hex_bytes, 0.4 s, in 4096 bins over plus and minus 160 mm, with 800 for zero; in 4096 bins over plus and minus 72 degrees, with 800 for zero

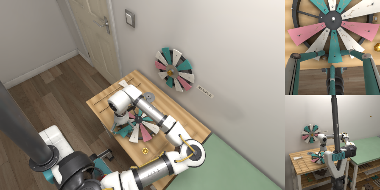R -110 829 313, -3 100 -5, 16 -4 -99, 57, tips 0 -34 199, 31 17 199, -30 17 199. Camera 867, 0 83 56, 100 -1 0

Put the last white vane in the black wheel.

82C37078B82C809A63ABF800800800800800800800800800
